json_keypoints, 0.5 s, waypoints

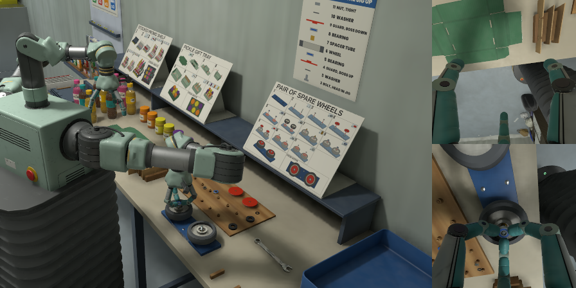R 317 -295 57, 0 0 -100, -41 91 0, 16, tips 0 -16 132, 14 7 132, -14 8 132. L 478 192 250, 0 0 -100, 0 -100 0, 142, tips 0 82 147, 71 -41 147, -71 -41 147. Base. Camera -640 -1026 923, 76 46 -46, 54 -84 4
{"right": {"points": [317.1, -295.3, 176.8, 324.2, -311.8, 56.8, 309.6, -278.8, 56.8], "thumb": [0.0, -16.3, 132.0], "index": [14.1, 7.4, 132.4], "middle": [-13.9, 7.9, 132.2]}, "left": {"points": [478.5, 191.7, 369.8, 478.3, 110.8, 249.7, 478.3, 272.9, 250.0], "thumb": [0.0, 82.0, 146.6], "index": [71.1, -41.0, 146.5], "middle": [-71.1, -41.0, 146.5]}, "base": [0.0, 0.0, 0.000]}

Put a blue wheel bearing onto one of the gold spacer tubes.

{"right": {"points": [316.6, -296.2, 166.1, 321.5, -305.2, 46.1, 312.8, -285.6, 46.2], "thumb": [0.0, -10.3, 128.1], "index": [6.6, 1.8, 127.1], "middle": [-5.3, 3.7, 126.3]}, "left": {"points": [478.8, 191.7, 369.7, 478.5, 110.8, 249.6, 478.5, 272.9, 249.8]}, "base": [0.1, -0.1, 0.000]}
